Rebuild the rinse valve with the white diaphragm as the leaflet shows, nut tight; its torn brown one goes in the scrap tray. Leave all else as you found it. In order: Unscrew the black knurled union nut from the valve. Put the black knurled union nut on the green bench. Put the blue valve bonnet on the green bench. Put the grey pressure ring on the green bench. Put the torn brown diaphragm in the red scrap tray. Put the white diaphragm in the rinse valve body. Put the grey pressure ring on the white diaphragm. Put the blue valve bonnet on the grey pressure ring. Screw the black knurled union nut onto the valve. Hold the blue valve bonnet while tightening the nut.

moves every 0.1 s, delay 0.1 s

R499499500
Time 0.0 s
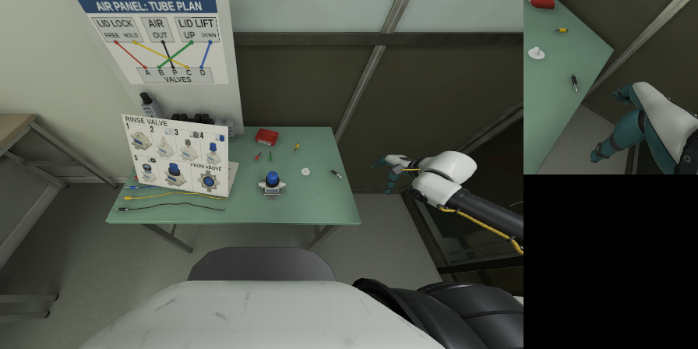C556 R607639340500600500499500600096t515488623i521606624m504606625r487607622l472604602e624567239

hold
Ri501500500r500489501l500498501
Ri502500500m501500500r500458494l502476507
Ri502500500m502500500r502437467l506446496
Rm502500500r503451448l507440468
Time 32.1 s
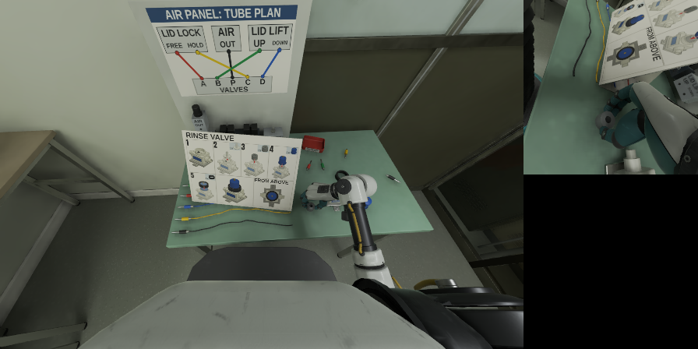C556 R547668324500600499407500536024t515526624i524565625m506564625r490542556l478542551e568632241

R499499500
hold
Rt501506499i500496499m500498499
R499498500t499500500i500500501m500499500
Rt500498500i500502500m500502500
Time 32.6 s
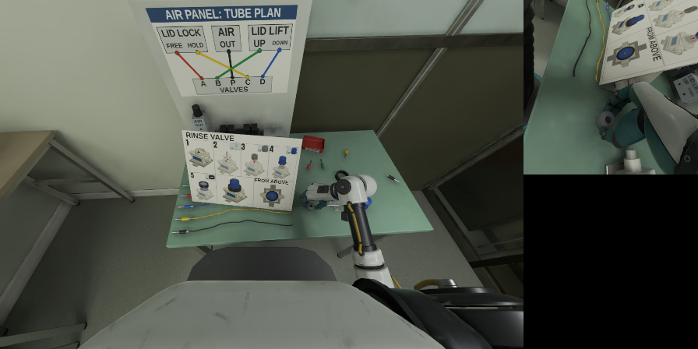C556 R547668324500600500407500536025t515525624i524566625m506565625r490542556l478542551e568632241

Rt500496500i500504500m500504500
Rt500493500i500509499m500510500r500499502l500499501
Rt500495500i500507500m500508500r500497503l501498505
R499494500t500498500r500499506l500499504
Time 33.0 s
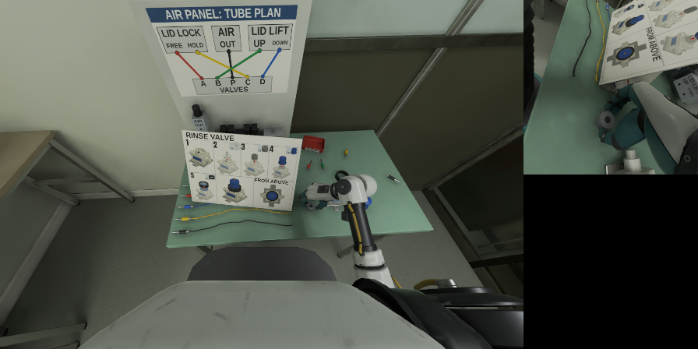C556 R547668324500600500407500536037t515520624i524572625m506572625r490541557l478541551e568632241

R499486500r500499504l501498504
R499475500r500500503l500499504
R499465500r500500502l501499504
R504460503r500500502
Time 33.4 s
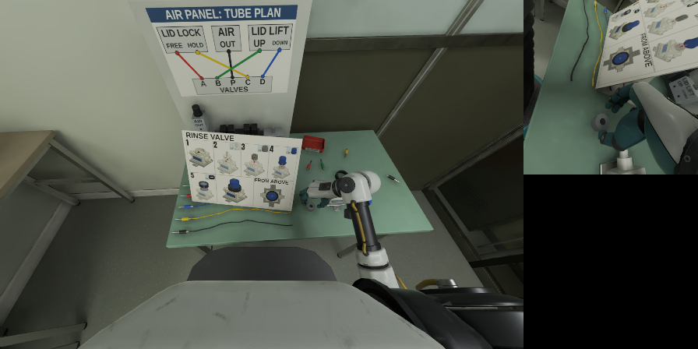C556 R547661324500600500407500536040t515519624i524575626m506575625r490540562l478539557e570631241

R514462507r500500502
R527472512r500500502l500500501
R539485518r500500502
R545496520
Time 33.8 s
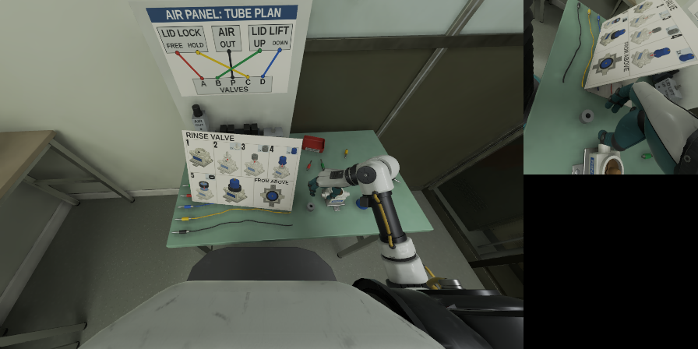C556 R555648327500600500407501536040t515519624i524575626m506575625r490540565l479539559e584625246

R544499520
R536500516
R524503511
R513504506
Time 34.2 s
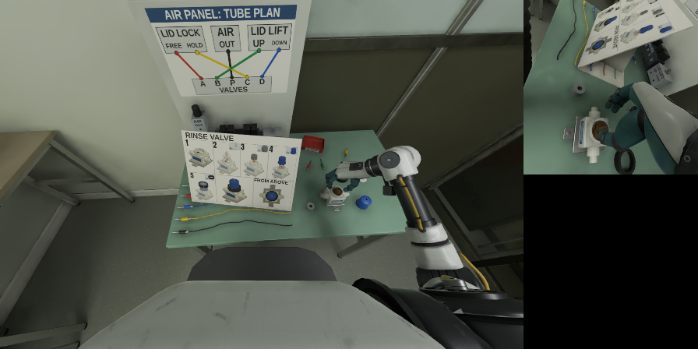C556 R571648335500600499407500536040t515519624i524575626m506575625r490540566l479539560e597614251

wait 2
R499499500
hold
R499500500t500505500i500494500m500495500
R499506500
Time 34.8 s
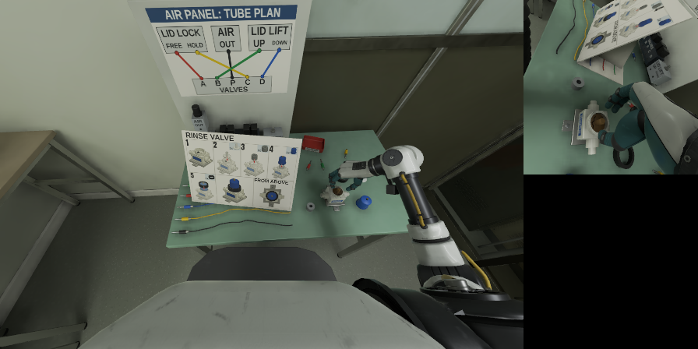C556 R574650336500600500407500536040t515519624i524575626m506575625r490540566l479539560e597613252

R499512499i500494500m500495500
R498513499t500504500i500494500m500495500
R499509500i500494500m500495500
R499504500t500504500i500494500m500495500
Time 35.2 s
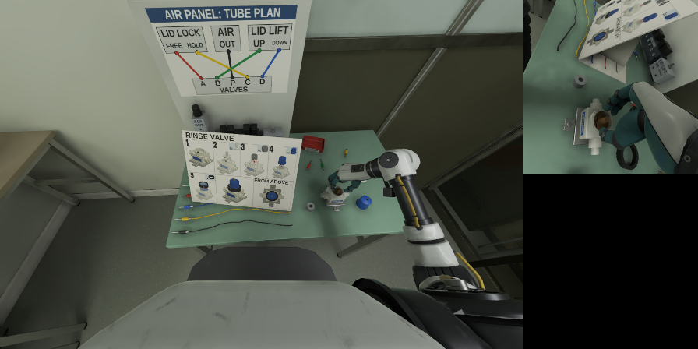C556 R574654336500600499407500536028t515524624i524567626m506568625r490540566l479539560e595615252

Rt500504500i500494500m500495500
Rt500504500i500494500m500495500
Rt500504500i499493500m500495500
R499499500t500504500i499493500m500495500
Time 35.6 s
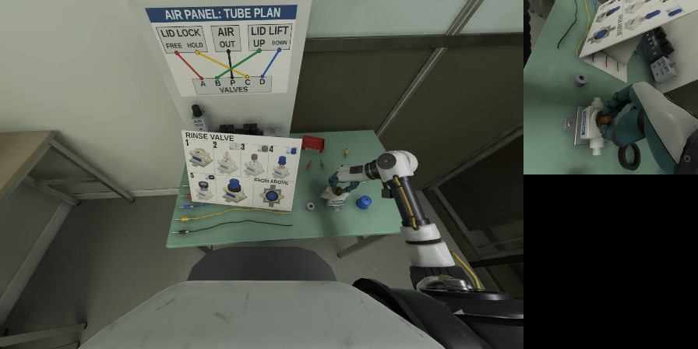C556 R574655336500600500407500536016t515529624i524559626m506562625r490540566l479539560e595616252

Rt500504500i500493499m500495500
Rt500504500i500498499m500494500
Rt500505500m500494500
Rt500502499i499497499m500499499
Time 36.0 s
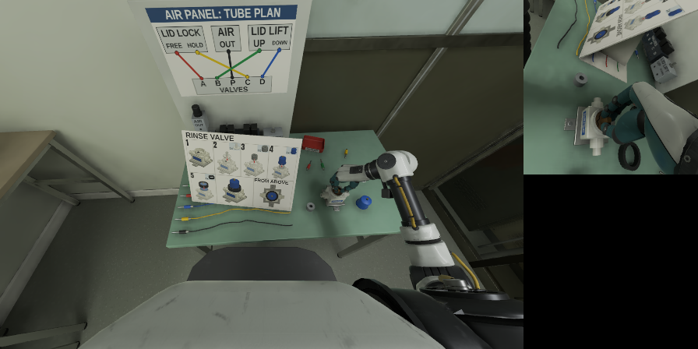C556 R574655336500600500407500536006t515533624i524553626m506555626r490540566l479539560e595616252

Rt500505498i499494498m500499498r500500499l500500499
Rt501507497i498493498m500497497r500500497l501500497
R499498499t501508498
R499492500r500500497l501501497
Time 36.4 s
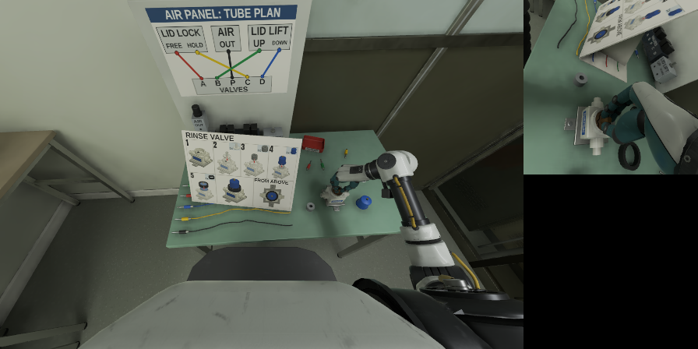C556 R574655336500600500407500536004t515534624i524553625m506554625r490540565l479539558e595616252

R499485500i499494498r500500497l501500497
R499478500r500500497l500500498
R499475502501501500500r500500497l500500498
R497476512501505500500
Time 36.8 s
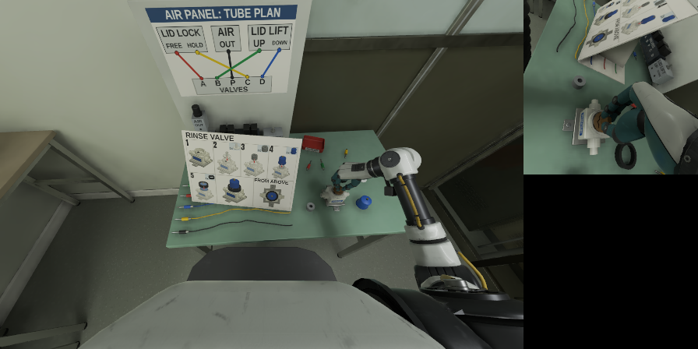C556 R574650336500600500407500536004t515534624i524552626m507554625r490540561l479539555e597614252

R495480525502509500500r500501498l500501498
R493490538503514500500
R492497547504517500500
R492500550504518501500t502508498m499497499r499501499l500501499
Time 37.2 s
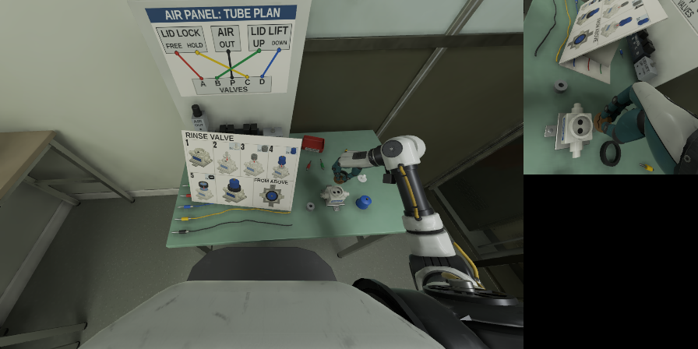C556 R573643346500600503412499547004t515534624i524552626m507554625r490540558l479540553e593615259

R492500550505518500500t502509497
R492501550505519500500t502511497i498494498m499496499r500501499l500501499
R492501550505519500500i498493498r500501499l500501499
R492501549505519499500m500495498
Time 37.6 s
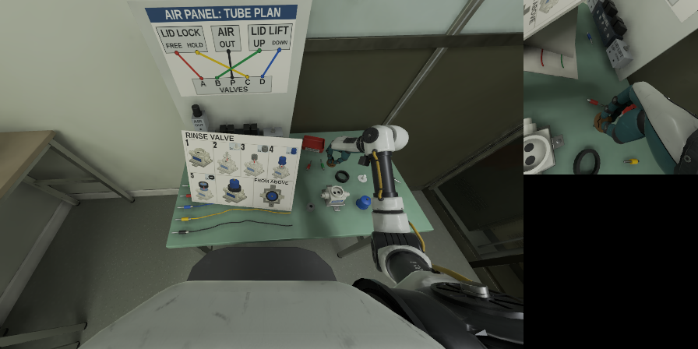C556 R570644366500600508426495568003t515535624i524552626m506554625r490541557l478541552e577619273

R492500550505519499500i498492497r500501499
R492500549505519499500t501510497r500501499
R492500551506519499500
R492501550506519499500
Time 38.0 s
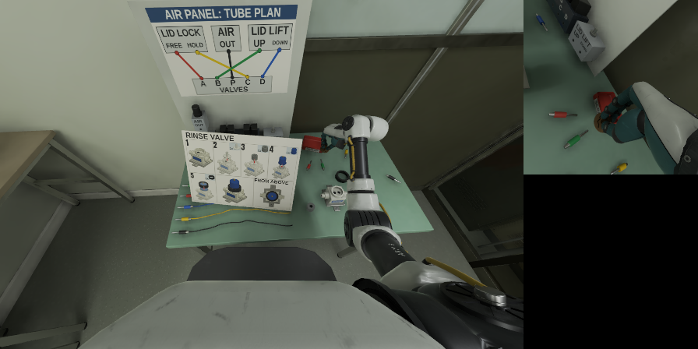C556 R567645387502599513447490584002t515535624i524551626m506554625r490542556l478542551e563617286

R492502548505519500500
R493507541504516500500
R495513533504513499500
R497517518
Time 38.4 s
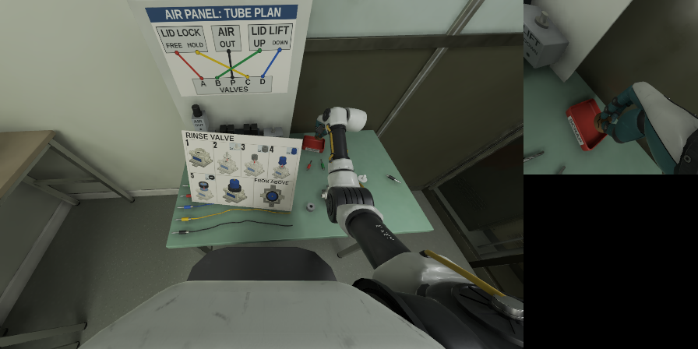C556 R564646406505598518469485594002t515535624i524551626m506554625r490543556l478542551e553607299

R499517505502503499500
R500511499
Rt501507498i498495498m500497499
hold
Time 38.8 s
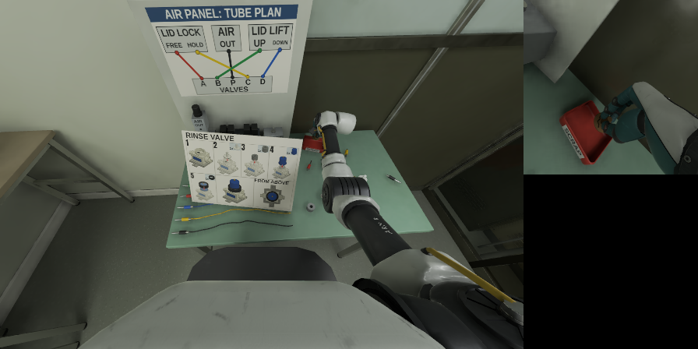C556 R564653411507598519475483595002t515535624i524551626m506554625r490543556l478542551e550604302

hold
Rm500497498
R499502498
R499510498
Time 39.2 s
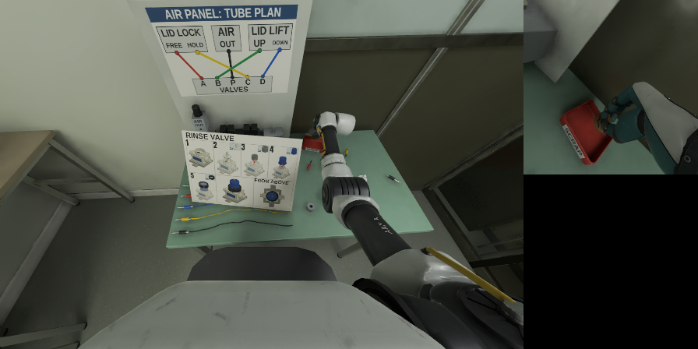C556 R564653411508598520475483595002t515535624i524552626m506554625r490543556l478542551e550604302

R499518498
R499522498
R499521498
R499515499
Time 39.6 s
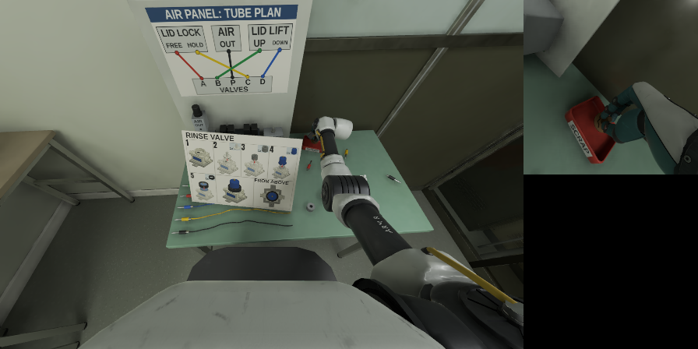C556 R564660411508598519475483595003t515535624i524552626m506554625r490543556l478542551e550603303

R499508499
hold
hold
hold
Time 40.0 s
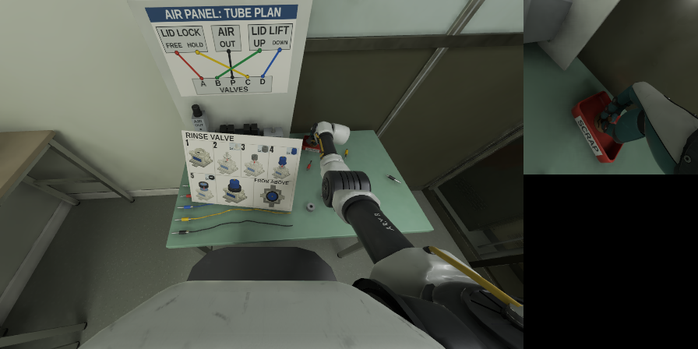C556 R564665411508598520475483595003t515535624i524552626m506554625r490543556l478542551e549601304

hold
hold
R499497498
hold
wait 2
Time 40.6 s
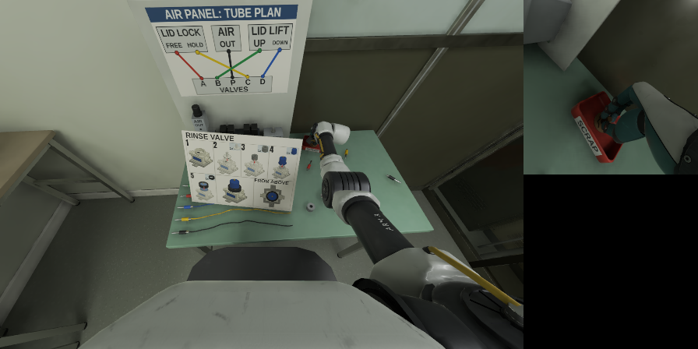C556 R564665411508598520475483595003t515535624i524552626m506554625r490543556l478542551e549601304

R499497498t500503499i499497499m500499499
Rt500499500i500499500m500499500
Rt500498500i500502500m500502500
Rt500496500i501507501m500504500
Rt500490500i501514499m500513500r500499502l500499501
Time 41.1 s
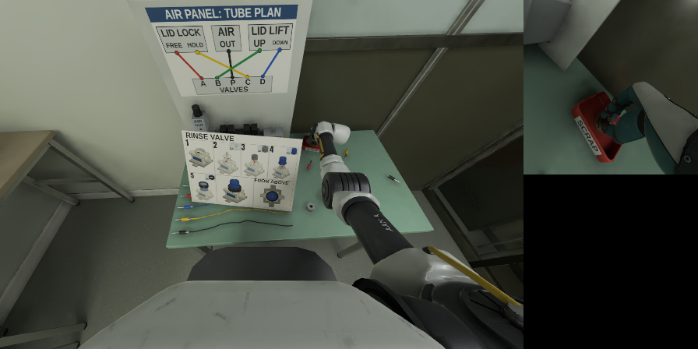C556 R564665411508598520475483595005t515533624i524552626m506555625r490543556l478542551e549601304

R498496499t500489500i500518499m500516499r500497503l500500503
R498489498t500493500i499514499m500512500r500498506l500499503
R499480498i499506500m500505500r500499504l501498506
R500469498r500500503
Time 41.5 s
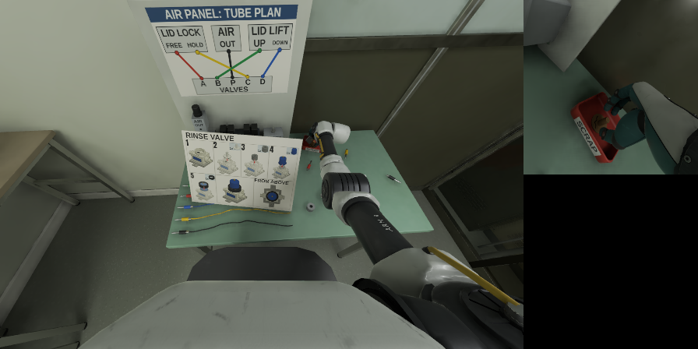C556 R564664411508598520475483595032t515523624i525570625m506570625r490540559l478541553e549602303

R502464496500499500500r500500502l500500503
R512471485498495500500r500500502l500500502
R525482473497490500500r500500502
R534492464496486500500r500500502
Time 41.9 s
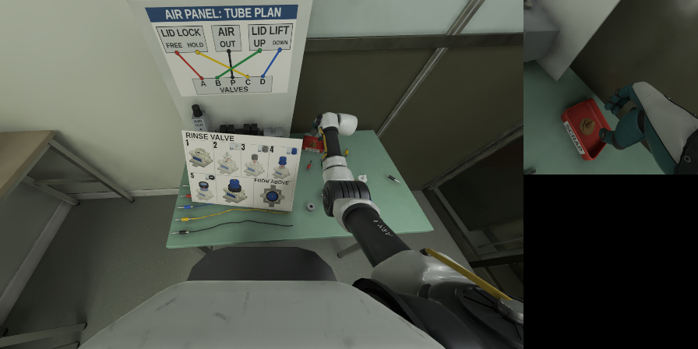C556 R566652409507598519473483595033t515523624i524571625m506571625r490540563l478540558e552606300

R537497461495485500500r500500502
R537499460494484501500
R537499460494484501500
R537499460495484501500
